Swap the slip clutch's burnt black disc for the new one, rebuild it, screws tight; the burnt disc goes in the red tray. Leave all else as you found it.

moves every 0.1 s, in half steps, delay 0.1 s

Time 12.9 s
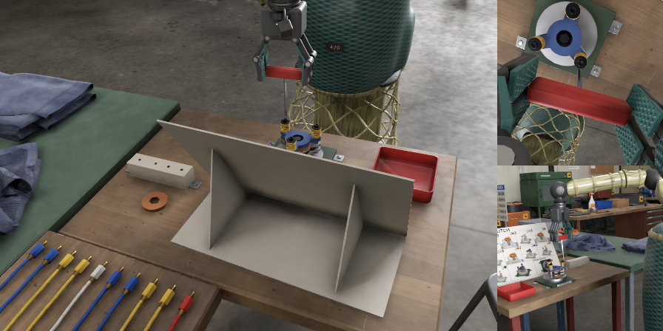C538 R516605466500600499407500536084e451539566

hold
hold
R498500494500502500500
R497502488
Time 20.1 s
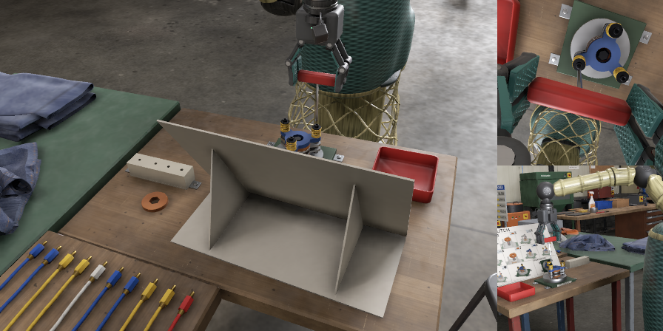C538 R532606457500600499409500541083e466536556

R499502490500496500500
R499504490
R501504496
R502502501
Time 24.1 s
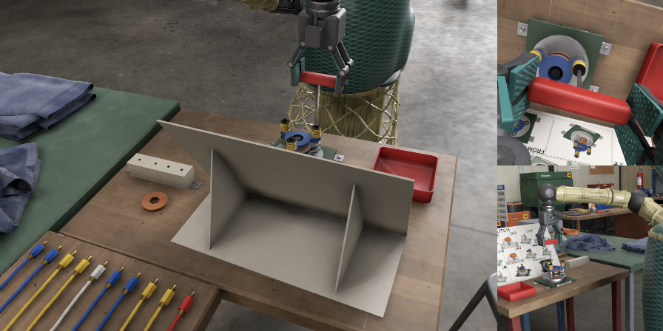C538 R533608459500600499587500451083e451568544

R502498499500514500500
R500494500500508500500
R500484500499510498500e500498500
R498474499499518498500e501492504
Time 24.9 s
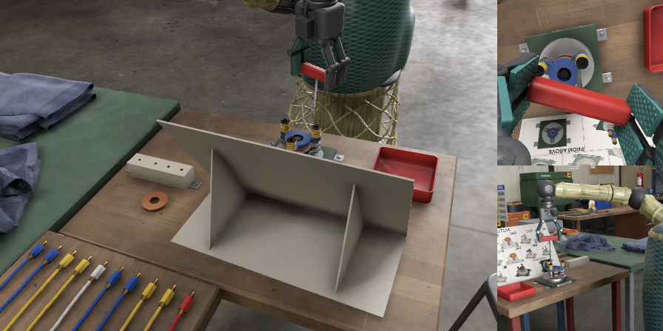C538 R531604457500600500549500413083e452563546

R479496485500602500500
R481498484498602501500
R481498484498602501500
R481498484500602500500
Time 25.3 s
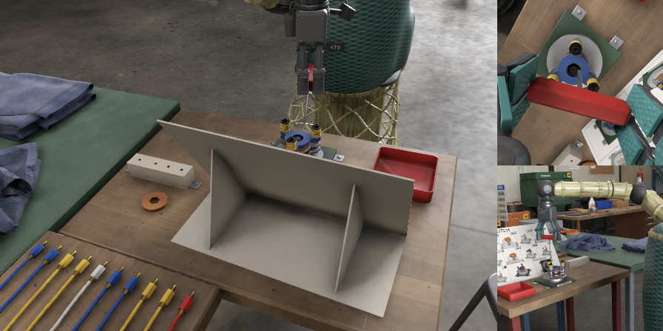C538 R527603454500600499473499404083e454556548

R483496484500602500500
R483496484500602500500
R481496484498602501500
R481498484498600501500
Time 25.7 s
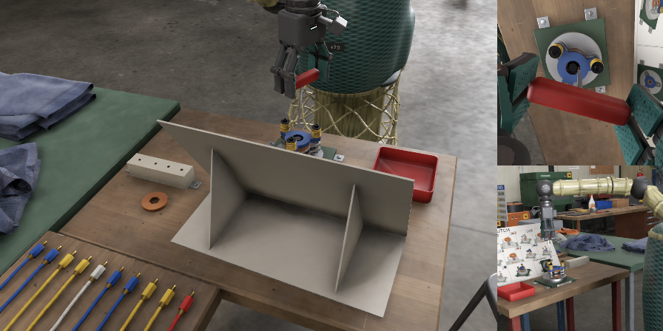C538 R522603450500600499408500460083e457550551

R481498484500600500500
R481498484500598500500
R484498486500582500500
R489500491498564501500
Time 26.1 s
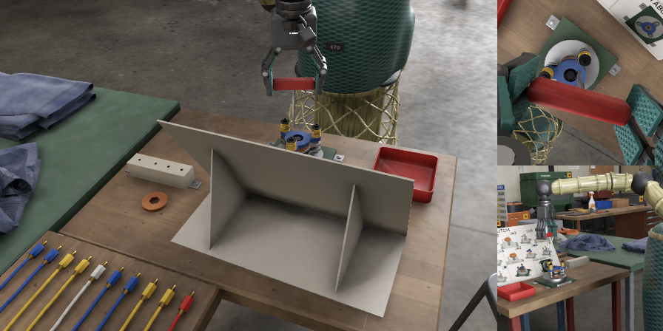C538 R518603447501600500402501520083e461544552

R492508494499542502500
R497516497501520502500
R499516498500508500500
hold
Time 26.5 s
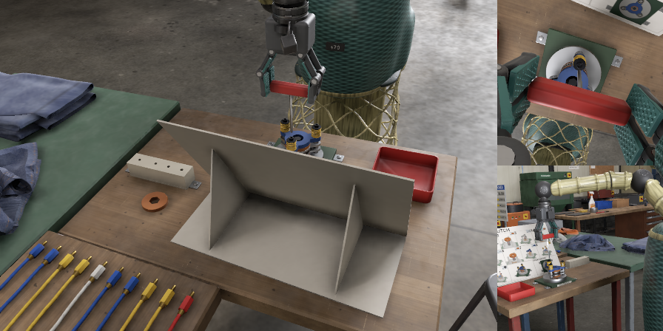C538 R518606446500600499409500540083e463543552

hold
R501498502
hold
R499500496500496500500
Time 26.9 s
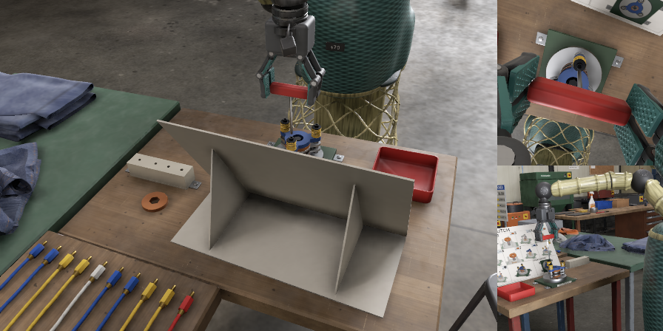C538 R517606446500600499408500540083e462543552

R499502490500492500500
R500504492
R501504496
R500502500
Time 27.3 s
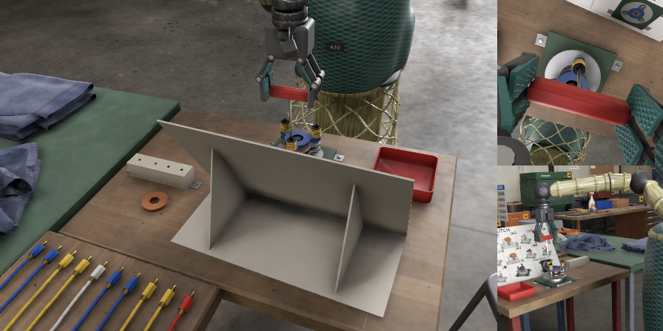C538 R517606444500600499407500537083e463544551

R501502502
R501502502
R502502501
R502504501
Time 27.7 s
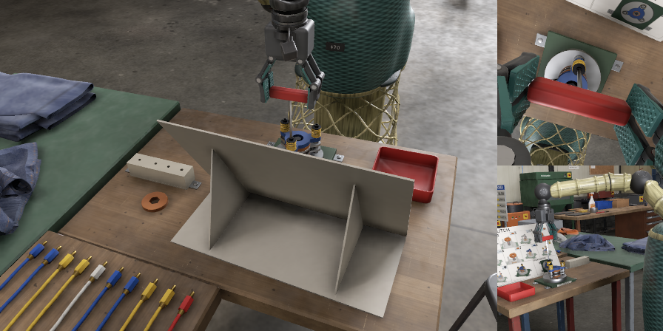C538 R517607445500600499407500537083e462544551

hold
R500504500502496499500
R500502500502492499500
R502500501500482500500
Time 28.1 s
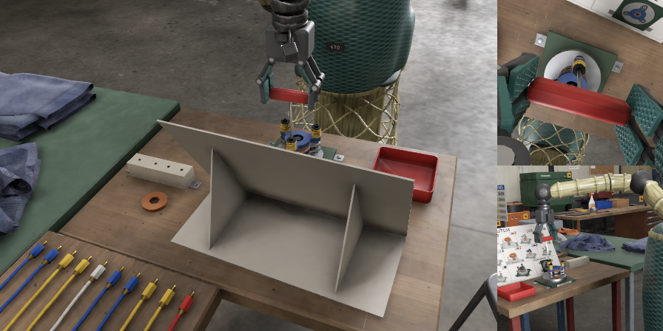C538 R517608444500600499406500534083e462545551

R504498501500470500500
R504498501502462499500
R504498499502458499500
R502500499499468498500
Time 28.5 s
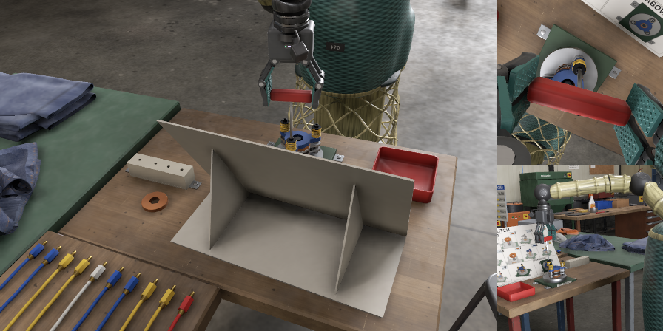C538 R518608445499600500401499511084e461547550

hold
hold
hold
R504500499500474500500
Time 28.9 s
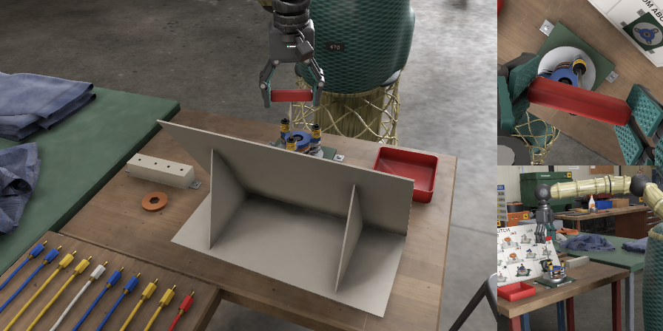C538 R518608445500600499400500503083e460547550

R506500500500446500500
R506500500500420500500
R507500502501400498500
R507500504501392498500
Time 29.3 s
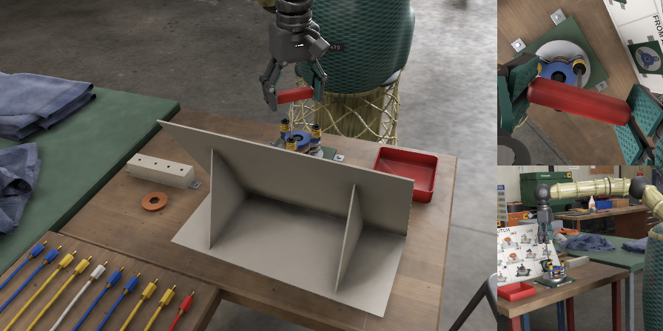C538 R519608445499600499418499443083e458552548

R508500506499394498500
R506500507499396498500
R504500507502396499500
R502500508502394499500
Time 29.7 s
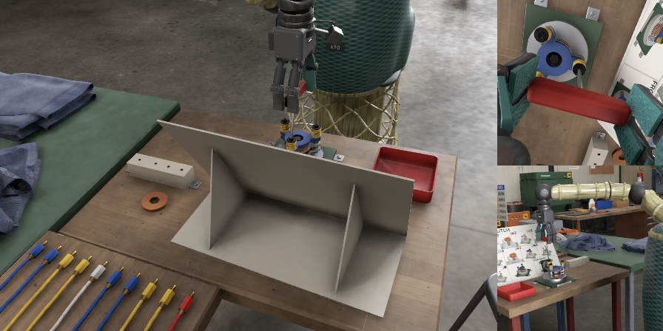C538 R520608446499600499474499404083e454559546

R502500508502394499500
R500500508502396499500
R500500506502396499500
R498500507502396499500
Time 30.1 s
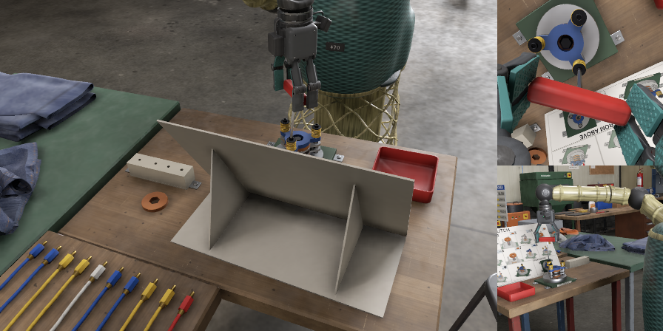C538 R519608448499600499560500420083e451565545

R495500505502396499500
R497500503502420499500
R501500502502462499500
R502500501
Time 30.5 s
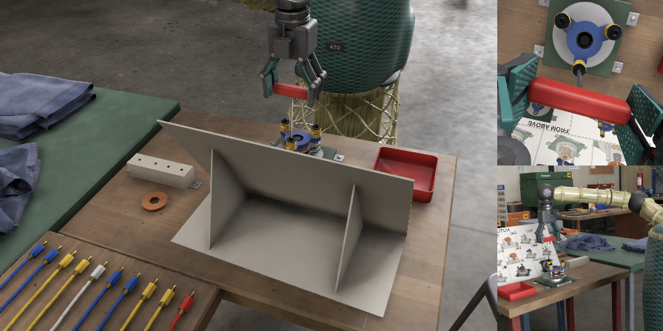C538 R518608449499600499589500455083e449569544

hold
hold
R500500500499510498500
R500500500499518498500
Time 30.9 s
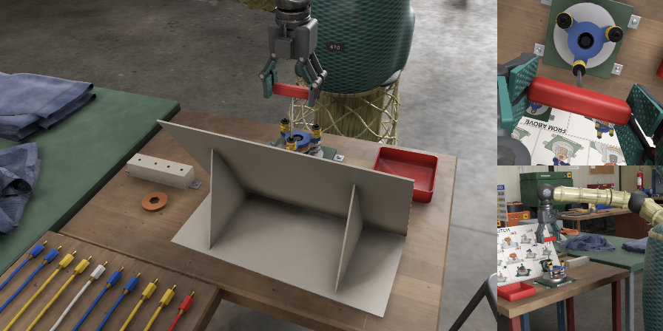C538 R518608449500600499587500451083e449569544

R500496500500514500500
R500490500500506500500
R490480503500506500500e497498503
R476474502500512500500
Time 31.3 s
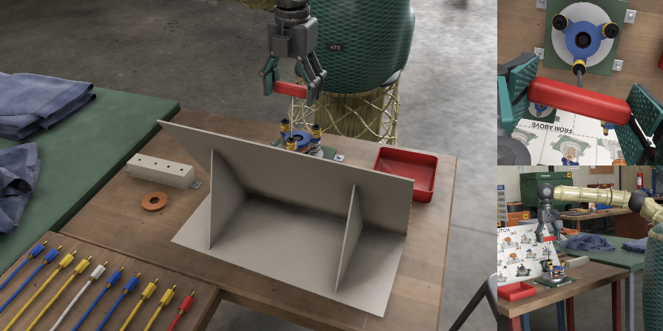C538 R517605449500600499584500445083e449568545

R447482504500524500500
R421494507500536500500
R403506510500544500500
R397514509500546500500
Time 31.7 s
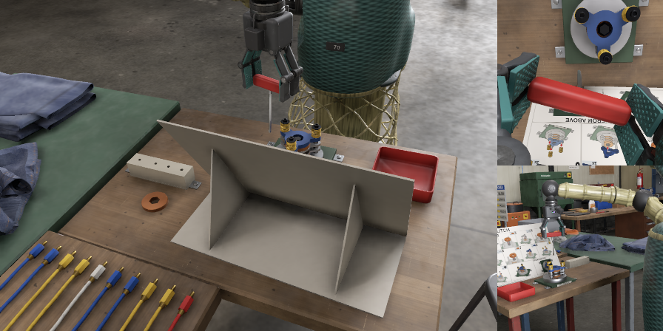C538 R502604450500600499568499427083e441568552

R396518507500548500500
R396520507500548500500
R395520510501548502500
R395520510501548502500
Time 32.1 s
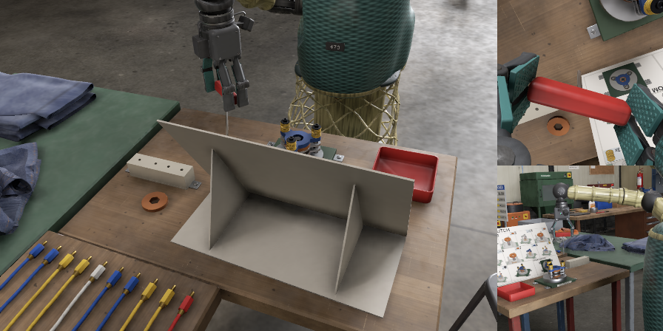C538 R479609452500600499537499407083e432570561

R394518508500550500500
R396520507500548500500e468518534
R396522507501548502500e471518531
R397520509501548502500e473516530
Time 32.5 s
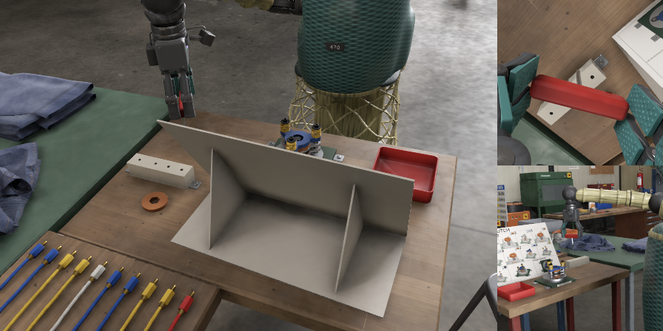C538 R455614454500600500500500400084e425574568

R399518509500548500500
R403518508499544502500
R421516507499536502500
R443514505501528502500
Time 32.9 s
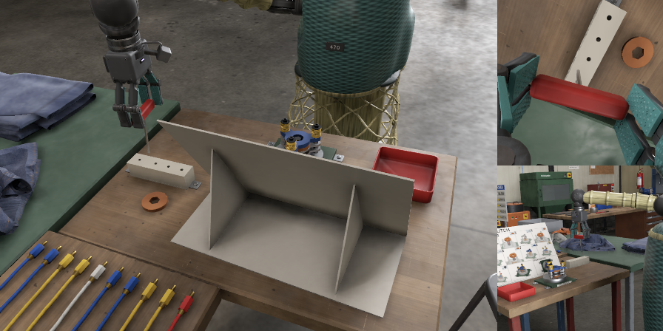C538 R434618456500600499467499406083e420576574

R469516502501516502500
R490520501
R498512501
R500502500500500500500
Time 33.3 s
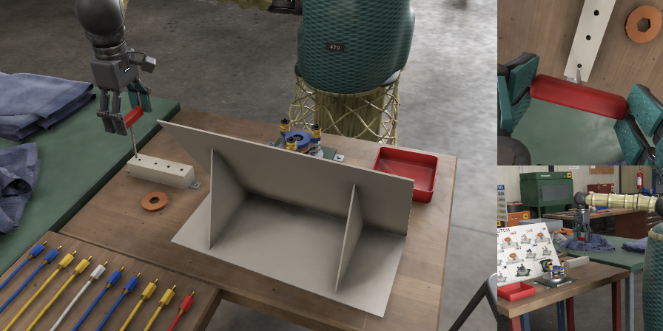C538 R430622456499600500461499408083e419578575

hold
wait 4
R502498501
hold
hold
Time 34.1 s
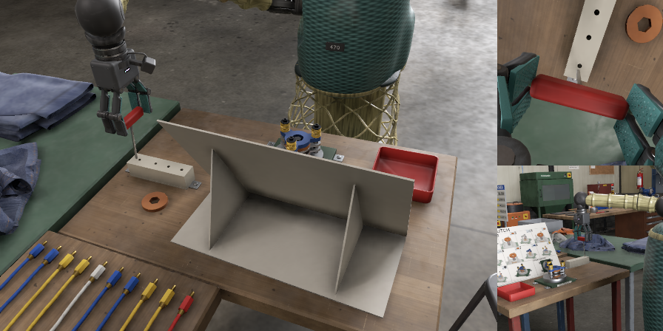C538 R430621456500600500460500408083e419578575

hold
R498494501499500496500
R496488501496500493500
R490488503494500487500
R488494503494500485500
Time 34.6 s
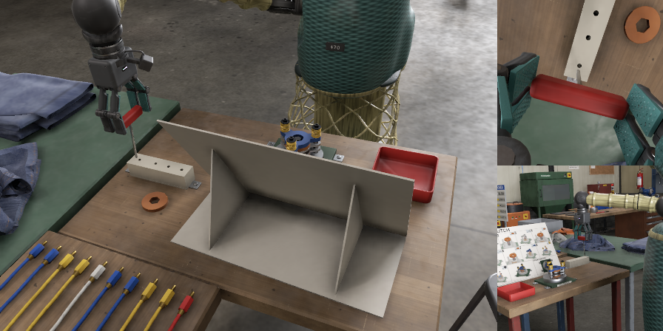C538 R429620456504600498460499408083e418579576

R492498502495502491500
hold
hold
hold
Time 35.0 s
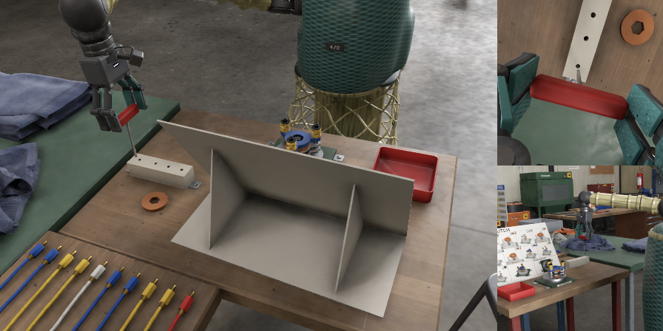C538 R427620457509599495460499408083e417580578

R506502500
R512506499
R510506499
hold
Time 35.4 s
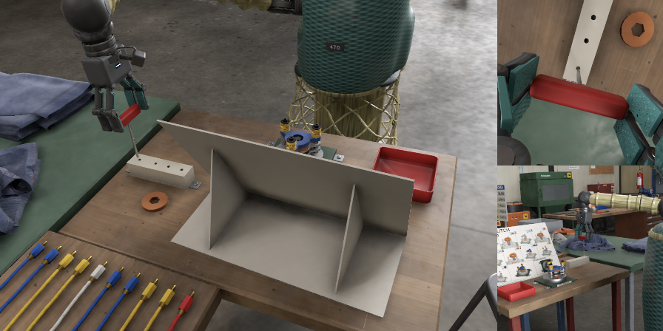C538 R429621457509599495460499408083e417580578

R500502500
R500502500
R500502500
R501502502
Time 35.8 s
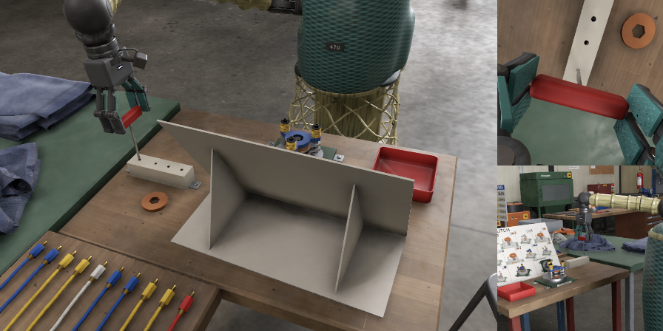C538 R429621457509599495460499409083e416580578

R502504501
R502504499
hold
hold
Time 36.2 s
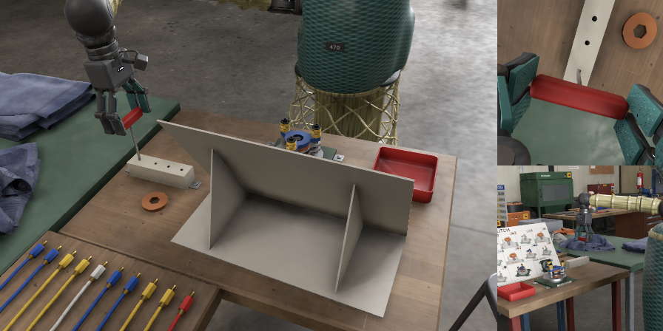C538 R429622457509599495460499408083e416581578

hold
R502514499
R502532499
R500540500
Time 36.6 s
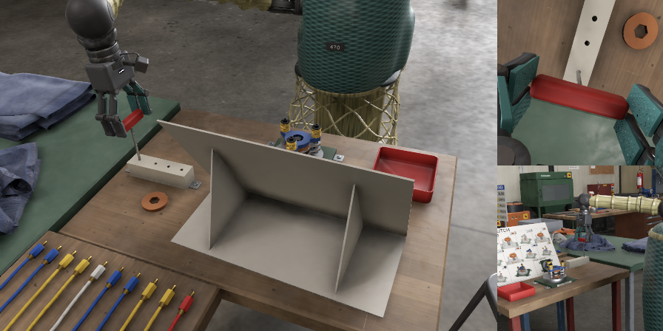C538 R429627456509599495460499409083e416582578

R500534500
R502518501
R502504501500498500519
hold
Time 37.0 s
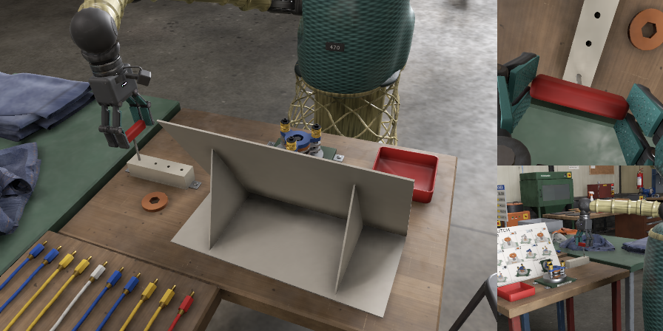C538 R429630457509599495460499408087e415584578

hold
hold
hold
hold
R502478499502500506500
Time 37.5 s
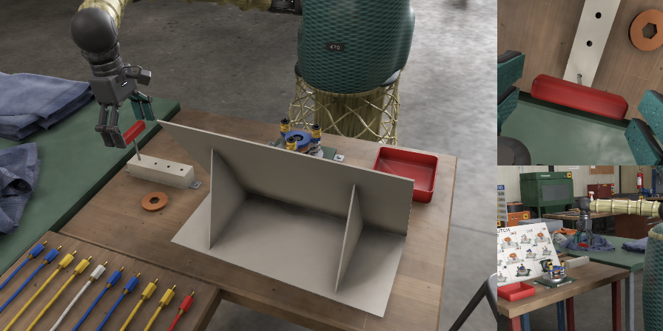C538 R429630457509599495460499408103e415584578

R504456499505504509500
R521446502505524511500
R541454505507546511460
R558474507506566507460e530432496
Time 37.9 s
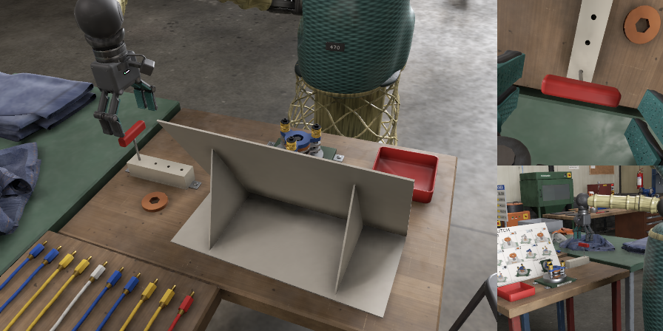C538 R435620457501600499439500421097e419576576

R568496506503580503460e540408504
R572502507501586502460e536424505
R573502509500588500471
R572504507499588498500
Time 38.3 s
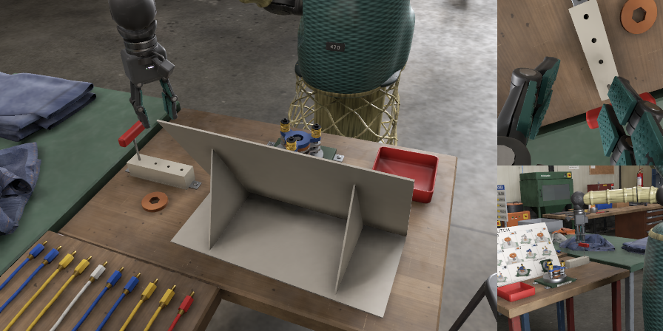C538 R449621459500600499406499466039e426561576

R572504507499588498500
R574504507500586500500
R576504506500586500500
R574506507499588498500
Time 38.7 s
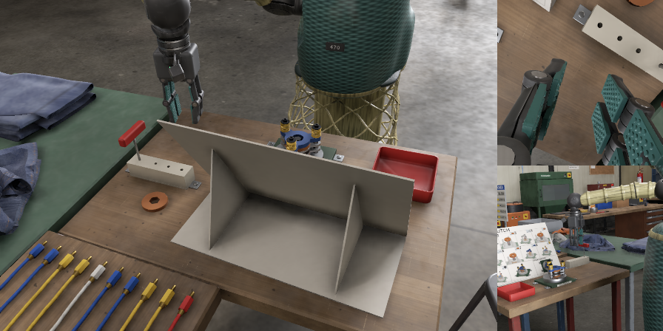C538 R467622460500600499408500540038e432553575

R575504509499590498500
R577504508500592500500
R579504508500592500500
R581504507500594500500
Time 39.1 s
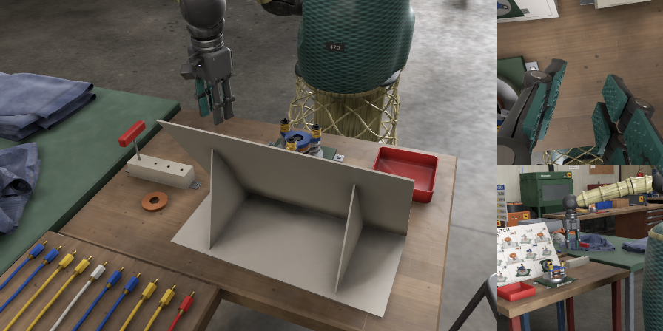C538 R484624462499600499456501590038e442542573

R579504508499596498500
R581504507499596498500
R583504508500598500500
R583506508500598500500
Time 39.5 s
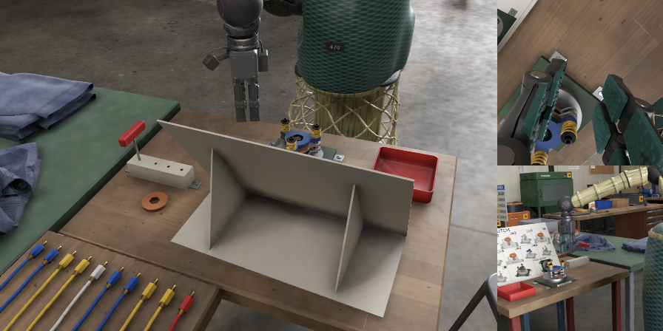C538 R500625464500600499519501598038e458530569

R581506507499596498500
R566512507499578498500
R547518506500558500500
R525526501500532500500e547482489
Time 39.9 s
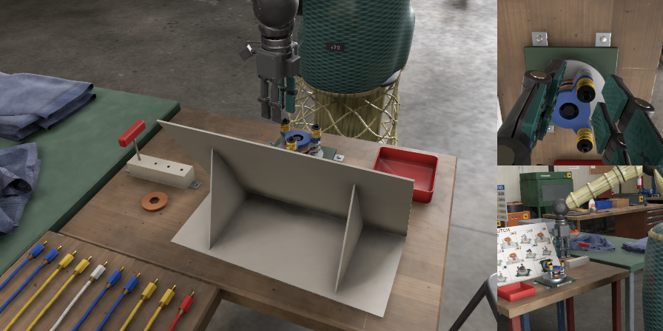C538 R514628465500600499571501570038e475521567

R511530501500512500500e528494488
R502522501e509502494
Re499502498
hold
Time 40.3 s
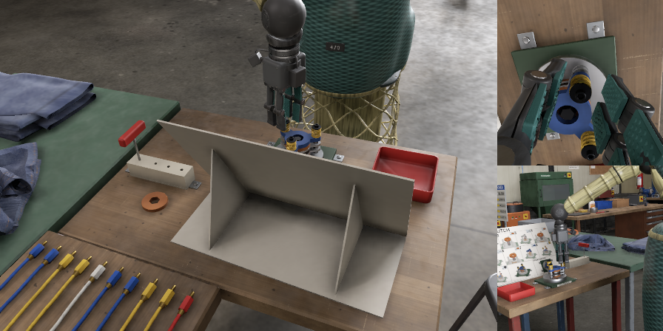C538 R516632465500600500575501566038e479521565

hold
R502502499499500498488
R502502499
R502500499
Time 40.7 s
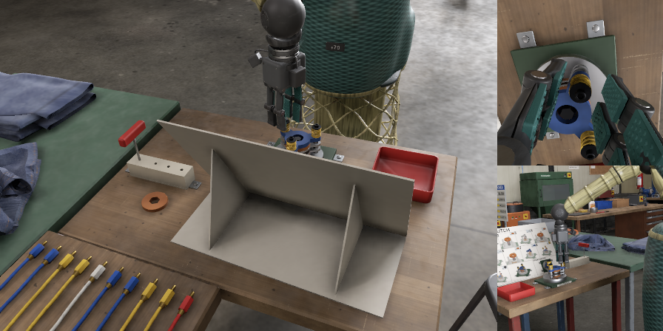C538 R516632465500600499575500566026e478521565

R502498499500500500473
hold
hold
hold
R500500500500492500500
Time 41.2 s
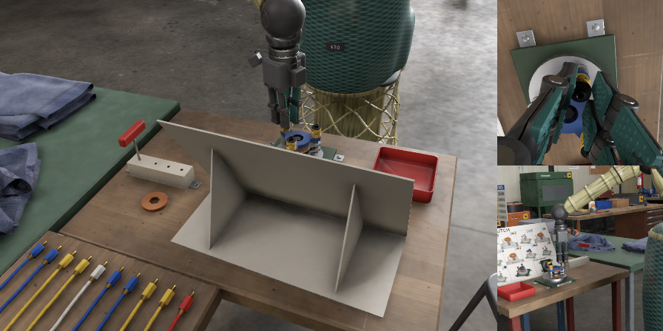C538 R516632465500600499575500566017e478521565

R501500502500454500500
R502500501500412500500
R502500501500394500500
R502500501500390500500
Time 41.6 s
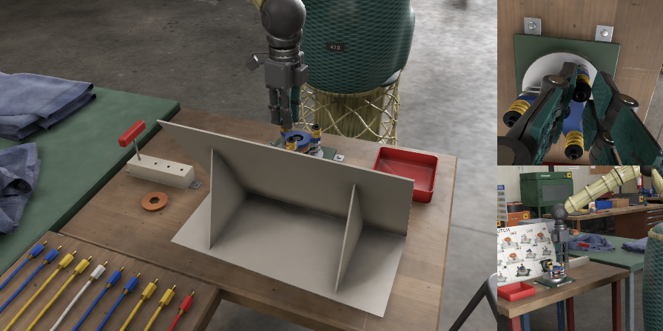C538 R516632465500600499539501592017e469527564

R502500501500390500500
R502500501502390499500
R502500501502388499500
R502500501501390498500
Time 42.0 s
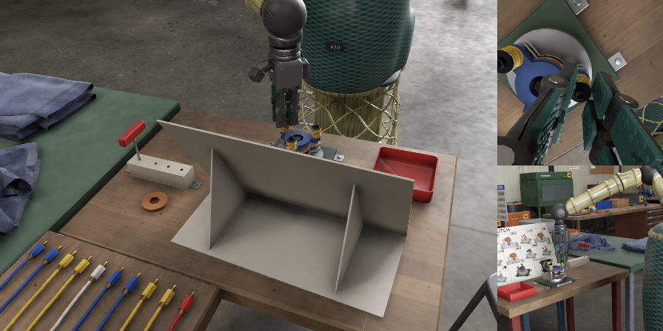C538 R516632465499600499458500591017e457538562

R502500501501390498500
R502500501502392499500
R504500501500390500500
R504500501501390498500
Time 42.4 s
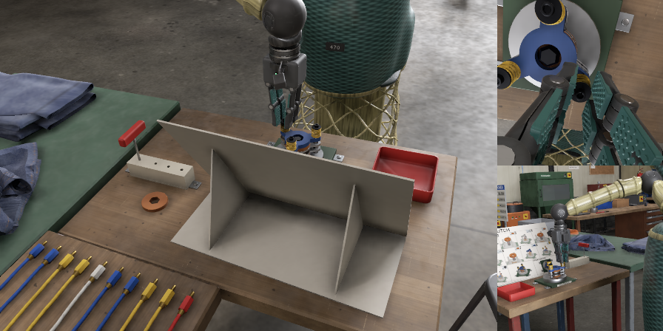C538 R516632465499600499405499530017e448548560

R504500501501394498500
R504500501500396500500
R504500501500394500500
R504500501501394498500
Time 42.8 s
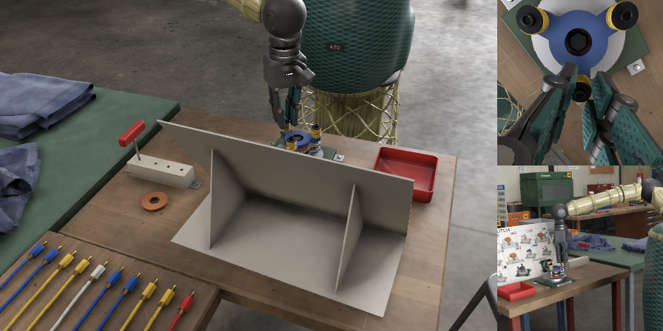C538 R516632465499600499418499443017e443557558

R504500501501396498500
R504500501500396500500
R504500501500396500500
R504500501502396499500
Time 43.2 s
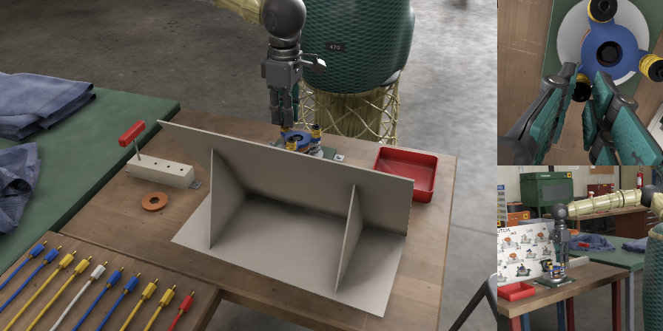C538 R516632465499600499474499404017e439565556

R506500500502396499500
R506500500501396498500
R506500500501396498500
R506500500500396500500
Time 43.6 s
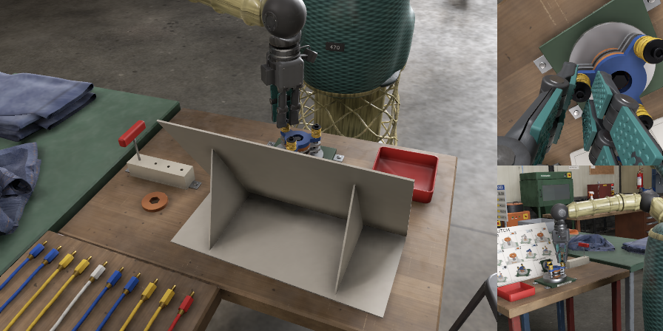C538 R516632465500600499558500419017e437571555

R506500500500394500500
R506500500502396499500
R506500500501396498500
R507500502499396498500
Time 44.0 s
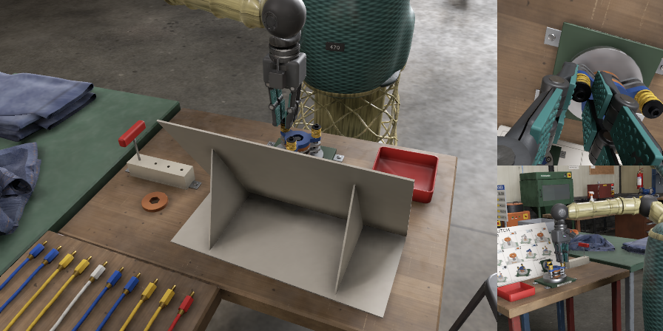C538 R515632465499600499597500475017e435577553

R507500502500408500500
R507500502500446500500e496520495
hold
hold
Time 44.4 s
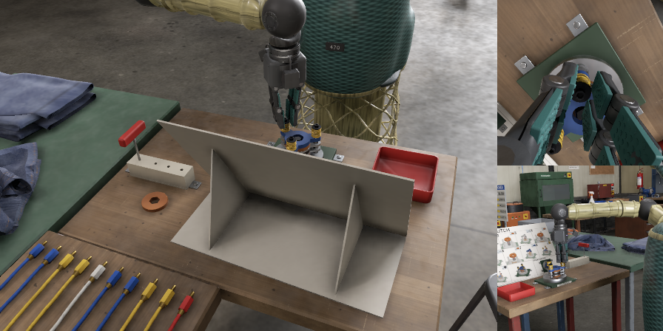C538 R515632465499600499596501527017e434581553

R502498499500500500500
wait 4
R500500500
hold
hold
hold
R502500499500500500510
